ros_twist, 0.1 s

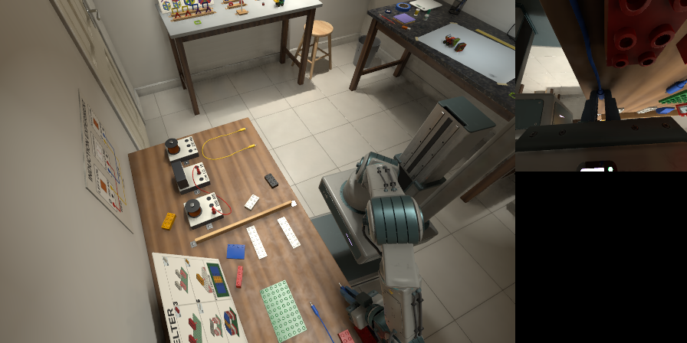R 265 290 17, 14 -69 -71, 98 20 0, 10. Base. Camera 597 372 957, -17 -55 -82, -96 29 0

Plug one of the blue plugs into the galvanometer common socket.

twist: {linear: {x: -0.003, y: 0.005, z: 0.131}, angular: {x: 0.11, y: -0.02, z: 0.00}}
gripper: {position: 0.000}
cmd_vel: {linear: {x: 0.000, y: 0.000}, angular: {z: 0.00}}
